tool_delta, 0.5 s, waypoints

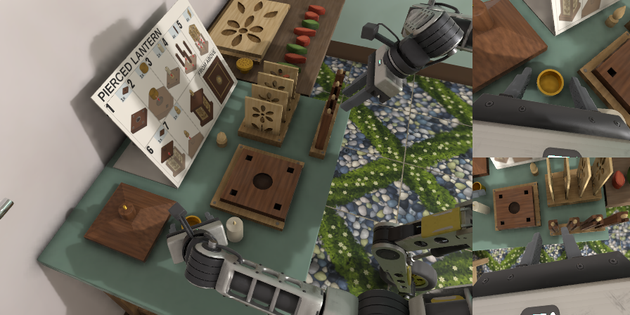R 236 542 563, -52 84 14, 26 0 97, 36. L -116 720 351, -26 67 70, 94 0 35, 70. Base. Camera 746, -2 80 60, 100 2 0

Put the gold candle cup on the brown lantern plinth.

L500500500501500500435 B500500500
